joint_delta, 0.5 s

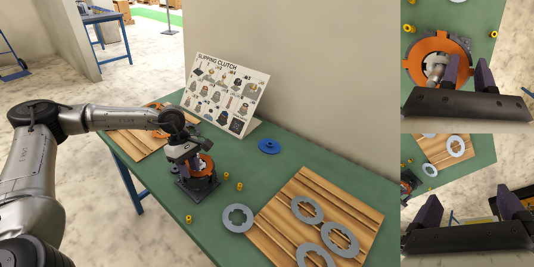R joints 129 7 -104 66 -52 99 -123, 534 1 436, 0 0 -100, 0 -100 0, 94. L joints 92 92 -97 117 -70 72 -55, 377 424 125, 6 -42 -90, -97 -23 5, 29. Torso joints 305. Base. Camera 203 72 613, 39 65 -65, 86 -52 0

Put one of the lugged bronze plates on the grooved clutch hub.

R500500500499500500500500 L499497501497500503500515 B500500500
